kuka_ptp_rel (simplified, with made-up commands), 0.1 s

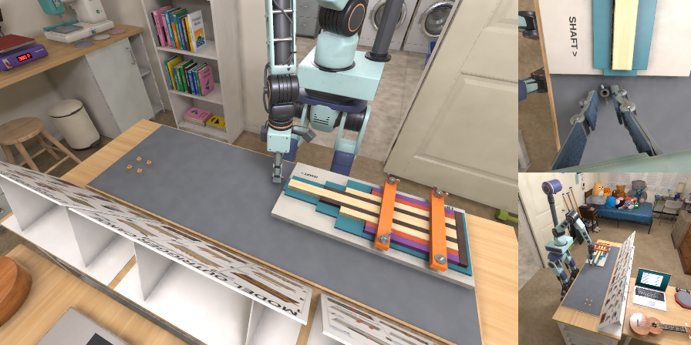R joints 26 43 23 124 -44 22 -73, 416 -40 47, 0 0 -100, 96 29 0, 25. Torso joints 427. Base. Camera 949 151 610, -64 -31 -71, -42 91 -1

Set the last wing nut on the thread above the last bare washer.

PTP_REL {A1 -0.52, A2 0.45, A3 -0.58, A4 -0.09, A5 -0.38, A6 -0.51, A7 0.44}
